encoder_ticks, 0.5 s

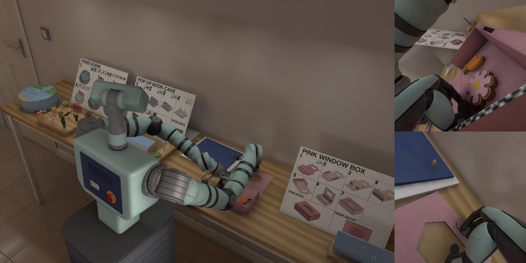R joints 47 19 -6 66 50 -88 25, 626 -223 865, -11 -3 -99, 97 23 -12, 18, tips 14 18 90, 14 60 91, 5 37 62. L joints 85 6 -97 69 40 -30 64, 478 -208 862, 23 -15 -96, -43 87 -24, 0, tips 14 -35 90, 16 -42 91, 5 -38 53. Torso joints 279. Base. Camera -602 -904 2043, 63 54 -56, 64 -76 -1
2582,2262,1976,2795,2615,1042,2327,18,14,18,90,14,60,91,5,37,62,3014,2114,947,2828,2508,1703,2781,0,14,-35,90,16,-42,91,5,-38,53,279,0,0,2048

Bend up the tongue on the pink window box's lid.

2594,2263,1973,2775,2602,1087,2307,20,14,18,90,13,65,94,5,37,63,3007,2111,946,2818,2500,1709,2778,0,18,-53,77,20,-25,77,5,-37,53,279,0,0,2048
